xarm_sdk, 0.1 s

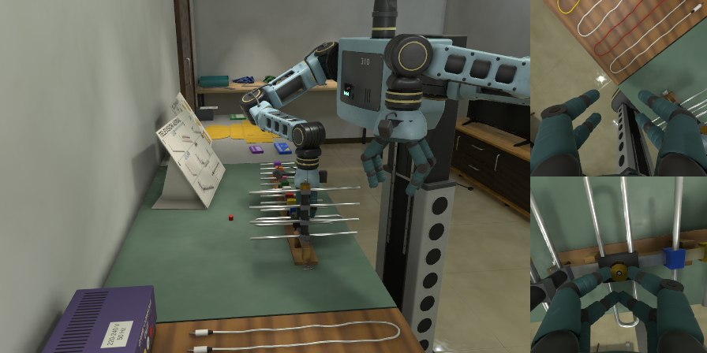R 283 26 89, 2 0 -100, -41 -91 -1, 17, tips 18 -15 130, 19 17 130, -19 5 126, -19 -5 126. L 294 409 310, 0 0 -100, 56 -83 0, 50, tips 19 33 131, 19 -33 131, -19 -33 131, -19 33 131. Base. Camera 775 1015 579, -33 -88 -33, -93 36 -1
right.set_servo_cartesian([282.6, 26.4, 89.3, -179.5, -0.9, -24.5])
right.set_gripper_position(127)
right.move_thumb(18.1, -15.4, 130.3)
right.move_index(18.6, 17.4, 130.4)
right.move_middle(-18.6, 5.2, 126.4)
right.move_ring(-18.6, -5.4, 126.5)
left.set_servo_cartesian([294.1, 409.3, 310.4, 179.9, -0.1, 34.1])
left.set_gripper_position(379)
left.move_thumb(18.9, 33.1, 130.6)
left.move_index(18.6, -32.9, 131.4)
left.move_middle(-18.6, -32.9, 131.1)
left.move_ring(-18.6, 32.8, 131.2)
base.move(0.0, 0.0, 0.0)

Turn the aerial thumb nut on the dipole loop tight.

right.set_servo_cartesian([290.0, 35.2, 89.7, -179.3, -0.8, -62.8])
right.set_gripper_position(14)
right.move_thumb(18.3, 4.4, 121.4)
right.move_index(18.6, -12.3, 115.4)
right.move_middle(-18.6, -11.6, 116.0)
right.move_ring(-18.6, 10.9, 115.9)
left.set_servo_cartesian([293.8, 409.1, 310.6, 179.9, -0.2, 34.2])
left.set_gripper_position(378)
left.move_index(18.6, -33.1, 131.4)
left.move_ring(-18.6, 32.9, 131.1)
base.move(-0.1, 0.0, 0.0)
